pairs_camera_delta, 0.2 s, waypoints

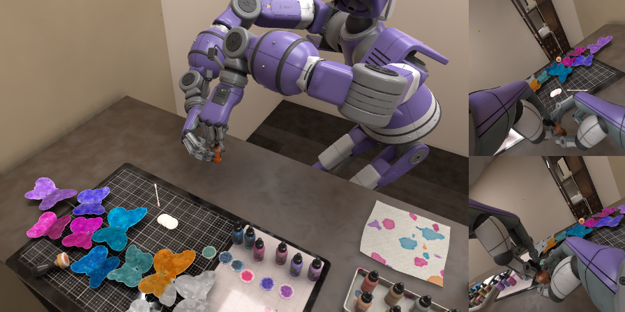R -48 -12 833, 67 71 -21, -69 50 -53, 18, tips 15 30 124, 24 63 125, 6 64 125, -10 43 56. L -46 -40 804, 0 72 69, 51 -60 62, 5, tips 15 -33 124, 15 -61 126, 7 -44 67, -10 -41 60. Camera 659, 0 -73 -68

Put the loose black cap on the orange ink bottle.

R: position x=+0 y=+0 z=+0 grip=-15 thumb thumb_x=+3 thumb_y=+25 thumb_z=-10 index index_x=-2 index_y=-12 index_z=-4 middle middle_x=+0 middle_y=-11 middle_z=-5 ring ring_x=+0 ring_y=+0 ring_z=+0 | L: position x=+0 y=+2 z=+2 grip=-5 thumb thumb_x=+1 thumb_y=-6 thumb_z=-2 index index_x=+0 index_y=+6 index_z=-2 middle middle_x=+0 middle_y=+0 middle_z=-1 ring ring_x=+0 ring_y=-1 ring_z=-1
